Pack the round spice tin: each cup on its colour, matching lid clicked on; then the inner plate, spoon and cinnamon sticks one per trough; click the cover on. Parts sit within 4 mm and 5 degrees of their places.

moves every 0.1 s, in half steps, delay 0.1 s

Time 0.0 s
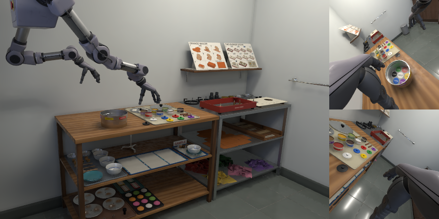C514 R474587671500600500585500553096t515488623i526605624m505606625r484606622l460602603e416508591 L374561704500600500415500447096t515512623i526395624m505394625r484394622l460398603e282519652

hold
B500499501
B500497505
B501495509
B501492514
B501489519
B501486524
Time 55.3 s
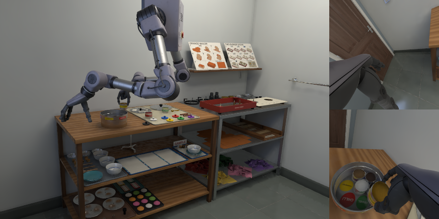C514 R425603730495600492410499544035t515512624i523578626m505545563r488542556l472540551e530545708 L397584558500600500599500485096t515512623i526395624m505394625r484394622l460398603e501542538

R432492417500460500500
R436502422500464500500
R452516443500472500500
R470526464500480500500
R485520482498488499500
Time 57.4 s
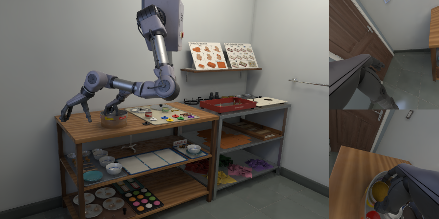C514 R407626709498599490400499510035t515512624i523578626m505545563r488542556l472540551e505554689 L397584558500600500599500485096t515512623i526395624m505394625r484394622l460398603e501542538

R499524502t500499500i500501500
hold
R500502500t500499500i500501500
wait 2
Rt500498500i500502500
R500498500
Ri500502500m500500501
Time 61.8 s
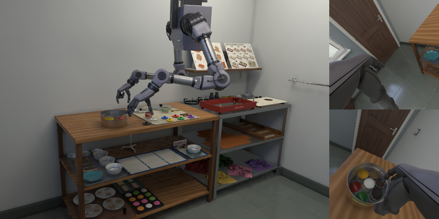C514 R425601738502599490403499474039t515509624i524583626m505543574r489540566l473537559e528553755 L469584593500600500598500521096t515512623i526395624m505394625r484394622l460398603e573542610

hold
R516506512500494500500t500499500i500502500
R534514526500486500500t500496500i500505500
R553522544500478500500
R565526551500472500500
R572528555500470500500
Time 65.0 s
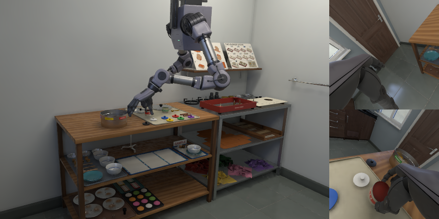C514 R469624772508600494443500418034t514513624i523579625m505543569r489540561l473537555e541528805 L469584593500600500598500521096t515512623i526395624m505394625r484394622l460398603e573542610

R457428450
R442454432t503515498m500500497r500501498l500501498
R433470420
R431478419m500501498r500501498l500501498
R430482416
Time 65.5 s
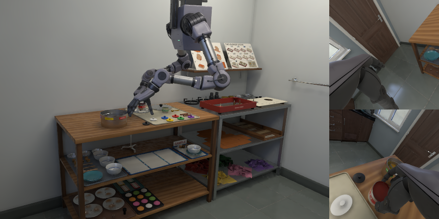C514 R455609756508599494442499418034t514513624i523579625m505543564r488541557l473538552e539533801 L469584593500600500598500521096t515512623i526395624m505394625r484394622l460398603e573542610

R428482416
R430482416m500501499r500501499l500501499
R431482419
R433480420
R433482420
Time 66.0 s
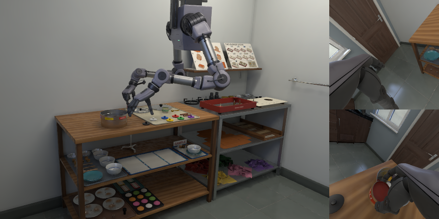C514 R437604733508599494443499418034t514513624i523579625m505545563r488543555l472540551e526551770 L469584593500600500598500521096t515512623i526395624m505394625r484394622l460398603e573542611

R433490423
R438498428
R452512443
R469524462
R487518483
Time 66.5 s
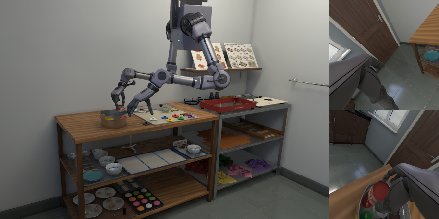C514 R421604715508599494443499418034t514513624i523579625m505545563r488543555l472540551e509554745 L469584593500600500598500521096t515512623i526395624m505394625r484394622l460398603e573542610

hold
hold
hold
R502526501501502503500
R503550502
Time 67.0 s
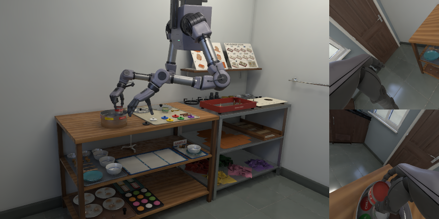C514 R420606713507600494442499418034t514513624i523579625m505545563r488543555l472540551e508554743 L469584593500600500598500521096t515512623i526395624m505394625r484394622l460398603e573542610

R506554501502502501500t504515499l500501500
R502542501
R501532498
R504528498
R504528498
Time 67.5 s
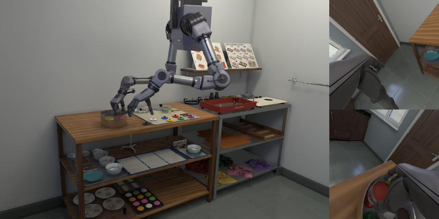C514 R421619713507600495442499419035t516513625i523579625m505545563r488543555l472540551e508554743 L469584593500600500598500521096t515512623i526395624m505394625r484394622l460398603e573542610

R501532498
R497538501t501515498
R496544500t501511499i499489499
R498538499t500504500i499496500
R500524500t501500500i500501500
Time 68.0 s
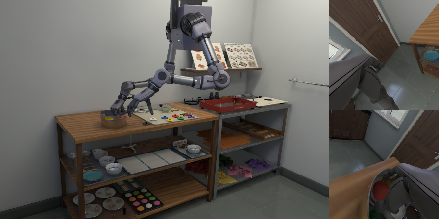C514 R421629713507600494442499419035t515513625i523580626m505545563r488543555l472540551e505553743 L469584593500600500598500521096t515512623i526395624m505394625r484394622l460398603e573542610

R500510500t501499500
hold
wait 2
R500498500t500498500i500502500
Rt500497500
Ri500502500
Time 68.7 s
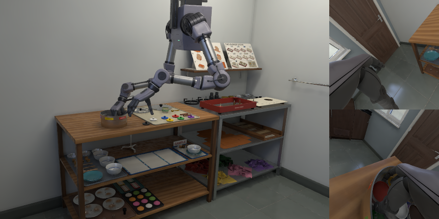C514 R421631713506600495441499419038t516510625i524582626m505545563r488543555l472540551e504553743 L469584593500600500598500521096t515512623i526395624m505394625r484394622l460398603e573542610

R500496500t499500500m500499504r500498504l500499503
R500476500500498500500m500500506r500499505l501498505
R502452501500494500500m500500506r500499505l501498506
R507428508500484500500m500500506r500499506l500498505
R518418522500474500500t500497500i500503500m500499505r500499505
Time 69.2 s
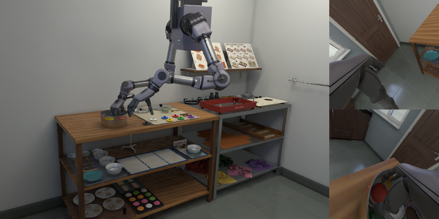C514 R421625713506600495443499418040t515509625i524584626m505545569r488541560l473538556e505554743 L469584593500600500598500521096t515512623i526395624m505394625r484394622l460398603e573542610

R536436546501468498500t500496500i501504500r500499504l500500502
R555464568499466497500
R566488582499466497500m500500501
R567502584498466499500
R567508584498466499500
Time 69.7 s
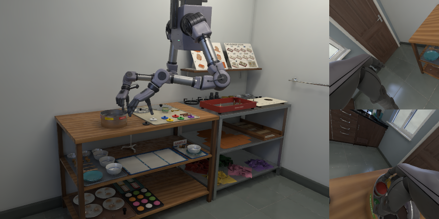C514 R432612727508600497468500405045t515505625i524587626m505544574r489540566l473538559e512554758 L469584593500600500598500521096t515512623i526395624m505394625r484394622l460398603e573542610

R568508583499466497500
R566506582499466497500
R566508582501468498500
R568508583500468500500
R570508584498466499500
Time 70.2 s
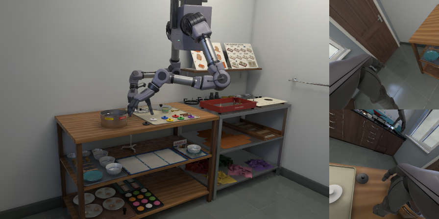C514 R450613749509600500499500400046t515505625i524587626m505544574r489540566l473538559e520547784 L469584593500600500598500521096t515512623i526395624m505394625r484394622l460398603e573542610

R567506584499466497500
R565506583501466498500
R568508583501466498500
R570508584501466498500
R566506582500468500500
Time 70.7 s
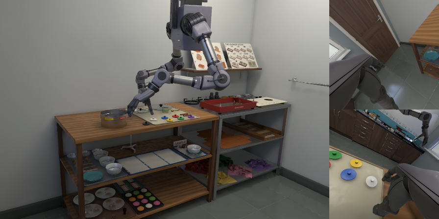C514 R469615772509600502531500405046t515505625i524587626m505544574r489540566l473538559e525534804 L469584593500600500598500521096t515512623i526395624m505394625r484394622l460398603e573542610

R566506582500468500500
R566508582501468498500
R568508583501466498500
R568506583501466498500
R566508582501466498500
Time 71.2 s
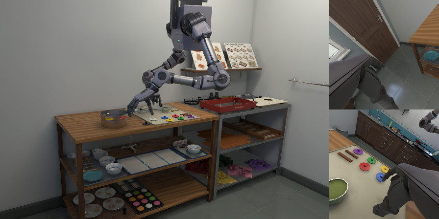C514 R487617795508600505559499419046t515505625i524587626m505544574r489540566l473538559e529521816 L469584593500600500598500521096t515512623i526395624m505394625r484394622l460398603e573542610

R562516577500468500500
R559524570500470500500
R545530554501476498500
R528532532501482498500
R511522513502490501500
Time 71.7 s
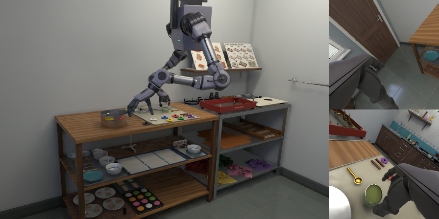C514 R503622814507600507579499438046t515505625i524587626m505544574r489540566l473538559e532517818 L469584593500600500598500521096t515512623i526395624m505394625r484394622l460398603e573542610

R502508504
hold
hold
hold
hold
R500512500
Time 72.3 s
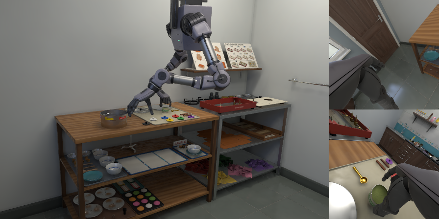C514 R504625816506600508581500442046t515505625i524587626m505544574r489540566l473538559e533520816 L469584593500600500598500521096t515512623i526395624m505394625r484394622l460398603e573542610

R501522498i500498500
R500526496t500503500i500494500
R499522497t500507500i499491500
Rt500510500i500495500
R500502500t500509500i500495500
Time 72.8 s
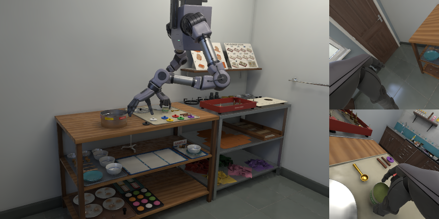C514 R504630816506600508581499442040t515508625i524582626m505544574r489540566l473538559e533525811 L469584593500600500598500521096t515512623i526395624m505394625r484394622l460398603e573542610

Rt500498500i500497500
Rt500502500i499491499m500500498r500500498l500500499
R500496500t501509499i499486498m500500497r500500497l500500497
R495478497t501513499m500500497r500500497
R488456489500504500500t502516498i499487498m500500497r500500497l500500498
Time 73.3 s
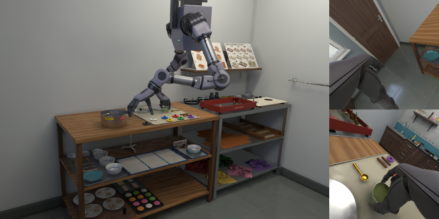C514 R504630816506599508581500442035t515510625i523577625m505544572r489540564l473538558e533525811 L469584593500600500598500521096t515512623i526395624m505394625r484394622l460398603e573542610

R469444469498510499500i499486498m500500497r500500497l500500498
R452444447498516499500m500500497r500500497l500500498
R437456429498518499500i499485497m500500497r500501497l500500498
R432474425498518499500
R426482419497520501500m500500497r500501498l500501498
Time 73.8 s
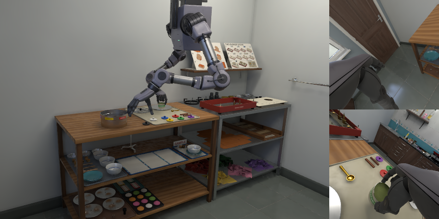C514 R494617805507599507575499434034t515512624i523577626m505544567r489540559l473538554e530517818 L469584593500600500598500521096t515512623i526395624m505394625r484394622l460398603e573542610

R425482421499520502500
R428482424499518502500m500500497r500501498l500501498
R427482422499518502500
R429482423500518500500
R428482420498520499500m500501499r500501499l500501499
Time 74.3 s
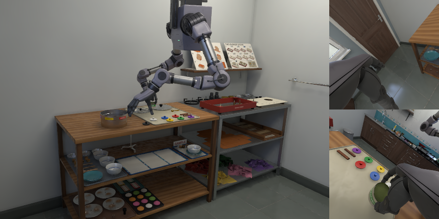C514 R475612784507600505562499422034t514511624i523577625m505544563r488542556l473539552e524530808 L469584593500600500598500521096t515512623i526395624m505394625r484394622l460398603e573542610

R429482423499518502500
R429482423499518502500
R429482423499518502500
R427482422499518502500
R429482423499518502500
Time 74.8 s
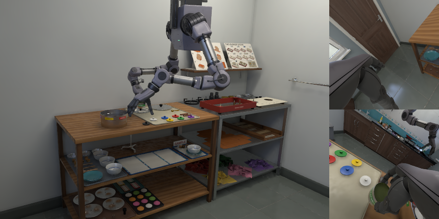C514 R455607762508600503547499412035t514511624i523577625m505545562r488543555l472540551e514543791 L469584593500600500598500521096t515512623i526395624m505394625r484394622l460398603e573542610

R429480423499518502500
R429480423500518500500
R427482422500518500500
R431490424499518502500
R437498429499518502500
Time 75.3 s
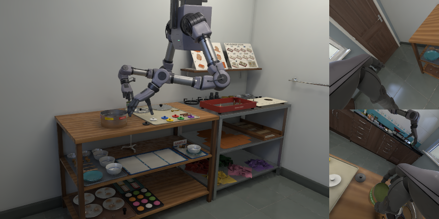C514 R436602740508600501532498405035t514511624i523577625m505545562r488543555l472540551e500550769 L469584593500600500598500521096t515512623i526395624m505394625r484394622l460398603e573542610

R451514444501514503500
R466524462501510503500
R485518482
hold
hold
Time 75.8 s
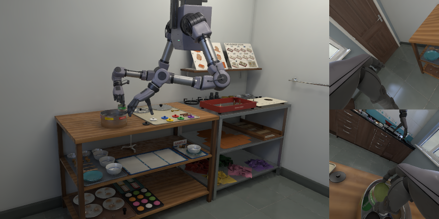C514 R424606727507600500521499402035t514511624i523577625m505545562r488543555l472540551e491551755 L469584593500600500598500521096t515512623i526395624m505394625r484394622l460398603e573542610

hold
R503524499501502503500
R504548498501502505500
R505554496
R501544498
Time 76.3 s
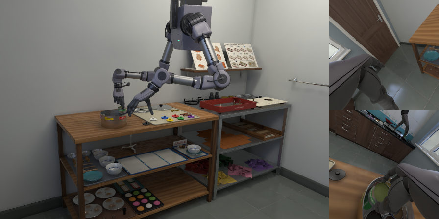C514 R424611727505600501520500402035t514511624i523577625m505545562r488543555l472540551e492551754 L469584593500600500598500521096t515512623i526395624m505394625r484394622l460398603e573542610

R501532503
R503526502
R504528500
R500532500
R500540500
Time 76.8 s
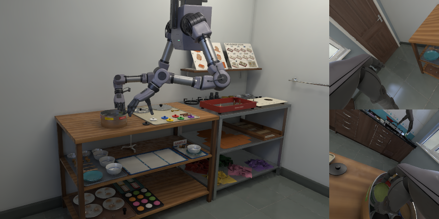C514 R425620727505600501520500402035t514511624i523577625m505545562r488543555l472540551e491551753 L469584593500600500598500521096t515512623i526395624m505394625r484394622l460398603e573542610

R500544500t502511499i499489498
R500538500t501504500i500496500
R498522499t500499500i500501500
R500510500
Ri500501500
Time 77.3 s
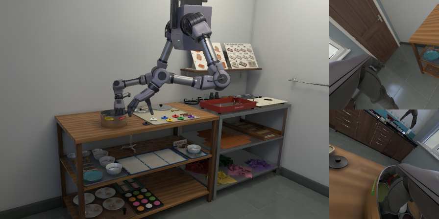C514 R425630727505600501520500402036t515510624i523578626m505545562r488543555l472540551e487550751 L469584593500600500598500521096t515512623i526395624m505394625r484394622l460398603e573542610

Rt500499500
hold
Rt500498500i500501500
R500498500t500498500i500502500
Rt500499500i500504500m500499503r500499503l500499502
Rt500501500m500499506r500499505l501498505
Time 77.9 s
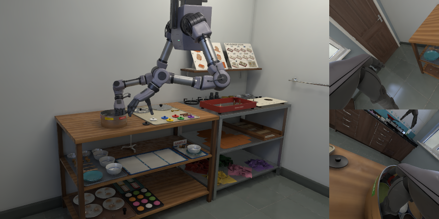C514 R425630727504600501520500402040t514508624i523580626m505545562r488543555l472540551e487550751 L469584593500600500598500521096t515512623i526395624m505394625r484394622l460398603e573542610

R500496500m500500507r500499506l501498506
R500480500m500500506r500499506l500499505
R500462500m500500505r500499505l500500504
R500446500m500499504r500499504
R500436500
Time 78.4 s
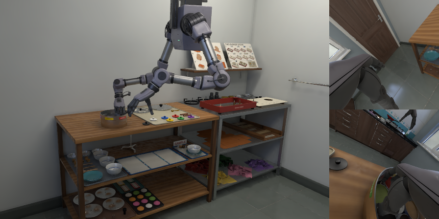C514 R425626727504600501520500402040t515509624i524583626m505544572r489541564l473538558e489550752 L469584593500600500598500521096t515512623i526395624m505394625r484394622l460398603e573542610

R500442500m500500501
R500456500
R500476500
hold
hold
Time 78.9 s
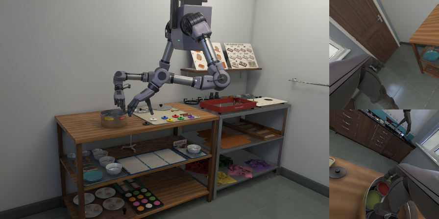C514 R425613727504600501520500402040t515509624i524583626m505543574r489540566l473538559e493551754 L469584593500600500598500521096t515512623i526395624m505394625r484394622l460398603e573542610

hold
hold
Rt500498501i500504501m500500505
Rt500492501i501510501m500505523
Rt501485500i502517500m500528544
Rt501483498i502516498m500552542
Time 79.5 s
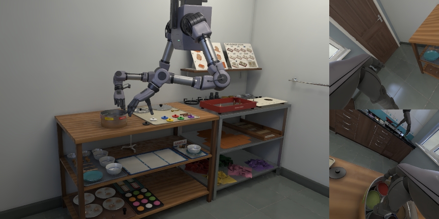C514 R425613727504600501520500402050t514503625i524591627m505545591r489540566l473538559e493551754 L469584593500600500598500521096t515512623i526395624m505394625r484394622l460398603e573542610

Ri501511497m500554524
Rt500494498m500533505
Rm500515500
Rm500506500
hold
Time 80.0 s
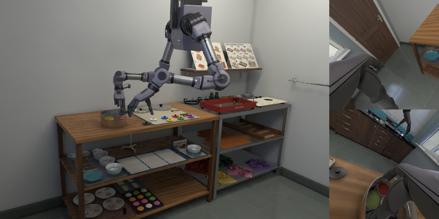C514 R425613727504600501520500402096t515488623i526602626m505605625r489540566l473538559e493551754 L469584593500600500598500521096t515512623i526395624m505394625r484394622l460398603e573542610

hold
R507496504t500508502i500501500m500498500
R514492508t500511502i500497500m500494500
R519490511t500513501i499493500m500491500
R524490511499502502500t500512500i499491499m500490500
R531494515t500511500i499491499m500490500
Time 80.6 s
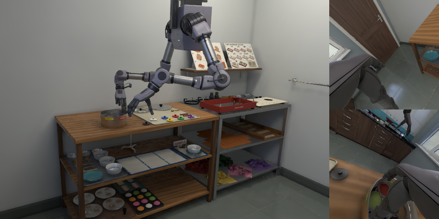C514 R427611729504600501520500402085t515499625i525597626m505600625r489540566l473538559e496552756 L469584593500600500598500521096t515512623i526395624m505394625r484394622l460398603e573542610

R537498519t500510500i499491500m500489500
R541504521498502499500t500510500i499490500m500489500
R544510520t500511500i499489500m500489500
R543512522499502502500t500510500i499489500m500489500
R541512521499504502500t500509500i499490500m500489500
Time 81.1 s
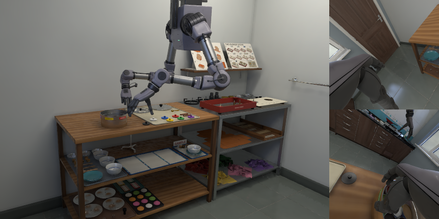C514 R438612734504600500518499402052t515515625i524581625m505583625r489540566l473538559e507553763 L469584593500600500598500521096t515512623i526395624m505394625r484394622l460398603e573542610

R543514522t500507500i499490500m500489500
R543514522498502499500t500502500i500495500m500495500
R543512522497502501500t500503500i500496500m500495500
R543512522499502502500t500504499m500498499
R543514522499502502500t500501500m500499500
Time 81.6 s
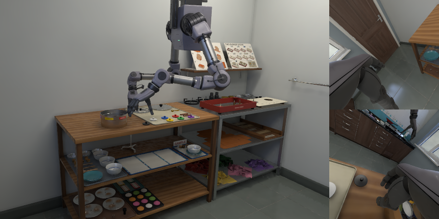C514 R449615739503600498516498401030t515525625i522569625m505570625r489540566l473538559e518551772 L469584593500600500598500521096t515512623i526395624m505394625r484394622l460398603e573542610

R543514522499504502500t499500500m500499500
R543512522t500499500
R543512522500502500500
R542512519498502499500
R543514522
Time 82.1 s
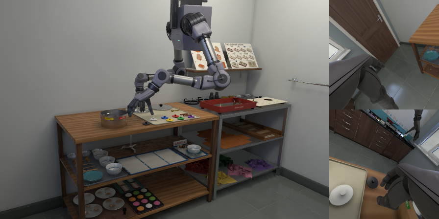C514 R461618745502600498513498401026t515526624i522567625m505567625r489540566l473538559e529547780 L469584593500600500598500521096t515512623i526395624m505394625r484394622l460398603e573542610

R543514522499502502500
R543514522499504502500
R541516521
R537518519
R534522517499502502500
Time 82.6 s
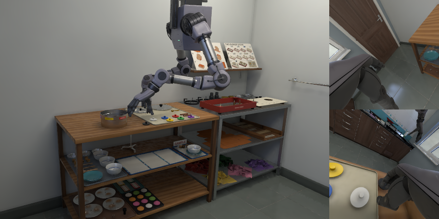C514 R472622751501600497511497401026t515526624i522567625m505567625r489540566l473538559e538542787 L469584593500600500598500521096t515512623i526395624m505394625r484394622l460398603e573542610

R529526514
R522524510
R517522507500502500500
R512520507
R509516505
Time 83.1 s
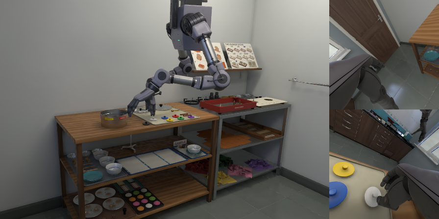C514 R479629755500600496509496401026t515526624i522567625m505567625r489540566l473538559e542540789 L469584593500600500598500521096t515512623i526395624m505394625r484394622l460398603e573542610

R503508502
hold
hold
R500508500t500501500i500498500m500499500
R501516498t500504500i500495500m500495500
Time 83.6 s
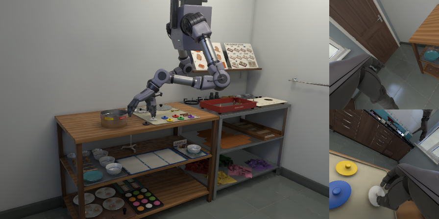C514 R481631755500600496509496400026t515526624i522567625m505567625r489540566l473538559e542540788 L469584593500600500598500521096t515512623i526395624m505394625r484394622l460398603e573542610

R501520498497500501500i500495500
R502520501t500504500i499495500m500495500
R499512502500500500500t500504500i499495500m500495500
Ri499495500m500495500
Rt500504500i499494500m500495500
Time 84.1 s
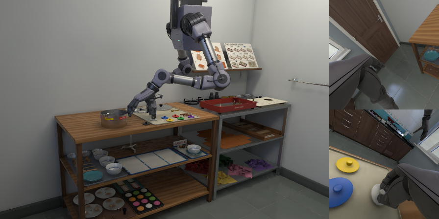C514 R481635755500600495509495401014t515531624i522560626m505561625r489540566l473538559e540542786 L469584593500600500598500521096t515512623i526395624m505394625r484394622l460398603e573542610

Rt500504500i499494500m500495500
R500496500t500499500i500499499m500495500
R500476500500502500500t500502500i500496499m500499500
R497454498t501514496i499492497m500496497r500500499l500500499
R480434491500504500500t502523492i499489496m500493495r500500497l500500497
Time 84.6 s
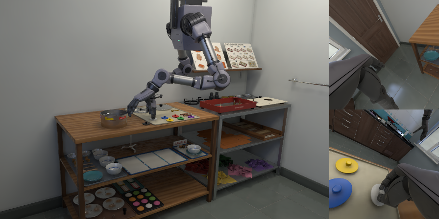C514 R480633755500600495509495400010t515531625i521556626m505555626r489540566l473538559e541541787 L469584593500600500598500521096t515512623i526395624m505394625r484394622l460398603e573542610

R460424482500506500500t503523491i499488495m500491495
R436438471500508500500t503523491i499487495r500500497l500500498
R416458461500508500500t503525490i499485494m500490495r500500497l500500498
R406472455500508500500t503522491i499486494l500500498
R405478457498508499500t503519493i499488495m500492496r500500497l500500498
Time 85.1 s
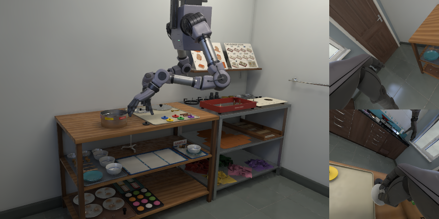C514 R467617749500600496503496400006t515535624i521556626m505555625r489540562l473538556e537541789 L469585593500600500598500521096t515512623i526395624m505394625r484394622l460398603e573542610

R406480458498508499500l500501498
R403478456500508500500r500501497l500501498
R404478454502508501500l500501498
R406478455501508503500
R407478456499508502500r500501498l500501498
